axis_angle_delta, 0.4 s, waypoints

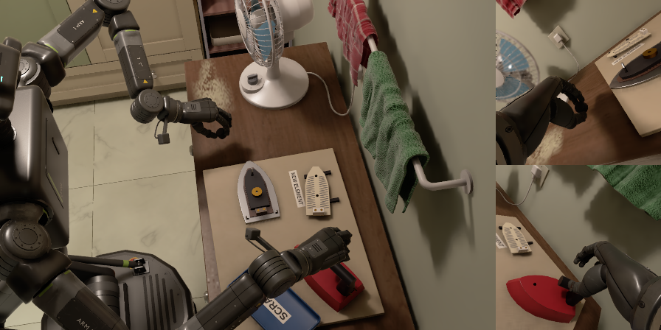R 639 -264 151, 35 18 -92, 83 39 39, 38, tips 15 20 124, 24 73 125, 6 73 125, -10 40 66, -21 39 60. L 455 187 73, 37 1 -93, -93 -1 -37, 20, tips 15 -30 124, 24 -64 126, 6 -65 125, -10 -43 58, -22 -41 53. Camera 422 -836 1343, 6 58 -82, 98 -19 -6

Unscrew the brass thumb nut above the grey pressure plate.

right position: -4.4 9.0 0.0; rotation: 0.04 0.32 -0.95 24.9; gripper: 3.8; thumb: 0.0 0.0 0.0; index: 0.0 0.0 0.0; middle: 0.0 0.0 0.0; ring: 0.0 0.0 0.0; little: 0.0 0.0 -0.1
left position: -0.1 0.0 0.0; rotation: -0.97 -0.10 -0.22 0.1; gripper: 0.5; thumb: 0.0 -0.3 -0.1; index: 0.0 0.2 -0.1; middle: 0.0 0.3 -0.1; ring: 0.0 0.1 0.2; little: 0.1 0.1 0.2
